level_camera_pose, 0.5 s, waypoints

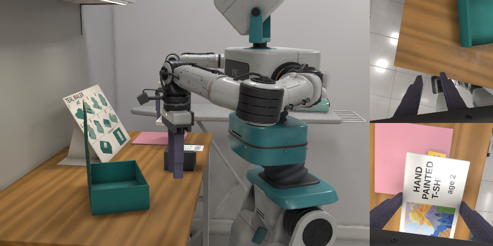R -53 395 1917, 0 100 1, 99 0 -15, 123. L -25 366 1085, -1 100 0, -26 0 96, 40. Base. Camera 519, 0 21 98, 100 0 0
R487599729500600501599500485123 L494592521499600500474500596040 B500500500

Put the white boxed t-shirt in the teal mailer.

R481597695500600500600500495123
